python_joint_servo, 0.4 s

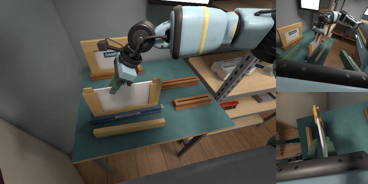R joints 129 26 -102 98 -67 53 -25, 498 14 192, 0 52 -86, 100 0 0, 23. L joints 8 71 54 127 -38 66 -37, 347 302 393, 33 -91 -25, -94 -34 -1, 110. Torso joints 411. Base. Head -12 49. Camera 188 -16 513, 64 -13 -76, -21 -98 0
right.servo_j([2.257, 0.454, -1.786, 1.717, -1.162, 0.925, -0.432])
right.gripper.move(0.023)
left.servo_j([0.135, 1.233, 0.938, 2.219, -0.669, 1.160, -0.639])
left.gripper.move(0.110)
torso.move(0.411)
base.move(0.000, 0.000, 0.000)
head.move(-0.208, 0.860)

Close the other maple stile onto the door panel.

right.servo_j([2.334, 0.568, -1.757, 1.897, -1.161, 0.942, -0.334])
right.gripper.move(0.045)
